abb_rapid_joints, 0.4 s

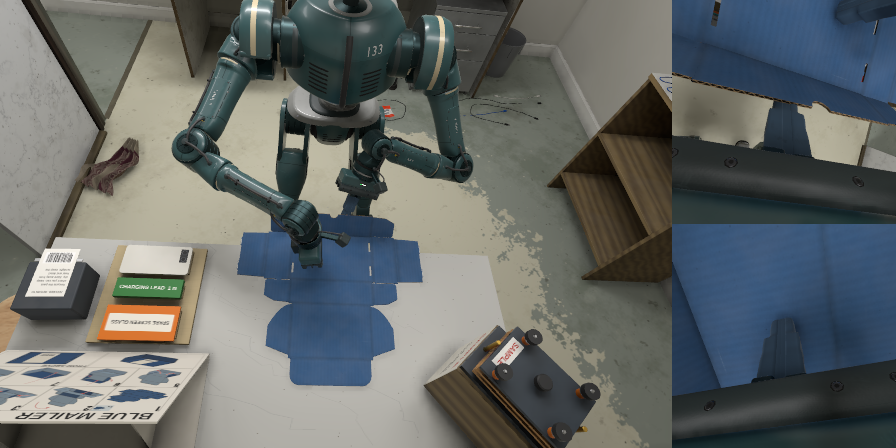R joints 66 24 -75 86 75 -80 -32, 487 -39 817, 0 24 -97, 100 1 1, 0. L joints 29 26 -58 133 21 -95 77, 358 31 843, 47 -28 -84, 1 -95 32, 0. Torso joints 352. Base. Camera 908 -82 1687, -52 9 -85, 0 99 10
T_ROB_R: MoveAbsJ [65.6,23.8,-75.3,86.1,74.8,-80.5,-32.3], vmax, fine, tool0;
T_ROB_R: g_MoveTo 0.0;
T_ROB_L: MoveAbsJ [29.1,26.1,-58.5,133.5,20.8,-95.4,77.3], vmax, fine, tool0;
T_ROB_L: g_MoveTo 0.0;
Set_torso [352.4];
Set_base [0.0,0.0,0.0];

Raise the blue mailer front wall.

T_ROB_R: MoveAbsJ [64.5,23.4,-76.1,84.7,74.3,-79.5,-33.2], vmax, fine, tool0;
T_ROB_L: MoveAbsJ [37.0,23.5,-50.3,121.7,39.3,-96.3,69.7], vmax, fine, tool0;
Set_base [0.0,-0.1,0.0];
